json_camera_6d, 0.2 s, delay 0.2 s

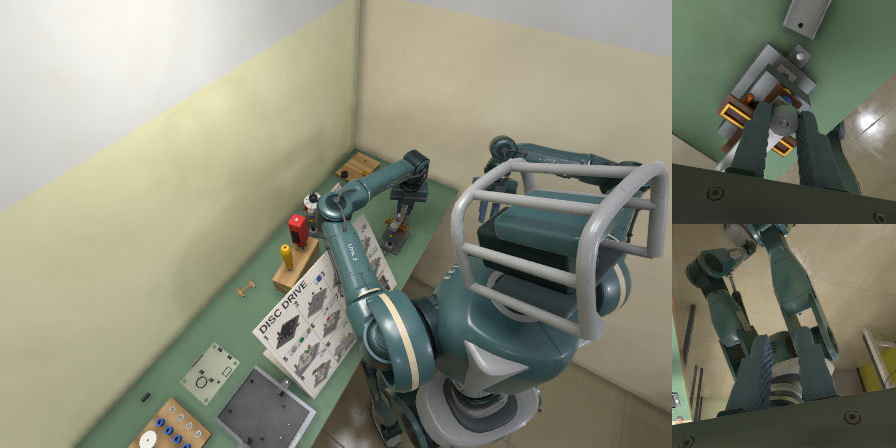R 452 -17 959, -2 92 39, 100 4 -4, 20. L 226 -45 1066, 1 60 80, 99 8 -8, 21. Base. Camera 958, -1 -60 -80
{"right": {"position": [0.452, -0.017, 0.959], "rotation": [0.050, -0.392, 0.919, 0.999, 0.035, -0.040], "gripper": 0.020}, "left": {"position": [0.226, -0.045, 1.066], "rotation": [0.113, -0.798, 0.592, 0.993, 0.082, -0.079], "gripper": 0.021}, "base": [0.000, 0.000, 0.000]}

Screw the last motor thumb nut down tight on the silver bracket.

{"right": {"position": [0.452, -0.017, 0.959], "rotation": [0.051, -0.392, 0.918, 0.999, 0.035, -0.040], "gripper": 0.020}, "left": {"position": [0.225, -0.045, 1.066], "rotation": [0.651, -0.613, 0.448, 0.759, 0.516, -0.398], "gripper": 0.000}, "base": [0.000, 0.000, 0.000]}
